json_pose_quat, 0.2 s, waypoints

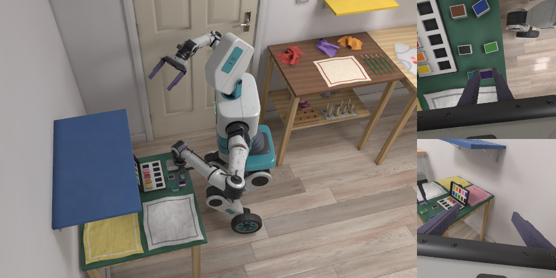R 434 -134 1082, 63 68 -38, 73 -68 0, 128. L 329 342 846, 0 0 -100, -98 -18 0, 31. Base. Camera 263 1407 2419, -4 -65 -76, -100 5 1
{"right": {"position": [0.434, -0.134, 1.082], "rotation": [0.222, -0.761, -0.331, -0.512], "gripper": 0.128}, "left": {"position": [0.329, 0.342, 0.846], "rotation": [0.001, -0.767, 0.642, -0.001], "gripper": 0.031}, "base": [0.000, 0.000, 0.000]}

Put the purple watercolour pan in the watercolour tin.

{"right": {"position": [0.434, -0.134, 1.081]}, "left": {"position": [0.365, 0.318, 0.847], "rotation": [0.001, -0.769, 0.639, -0.001], "gripper": 0.028}}
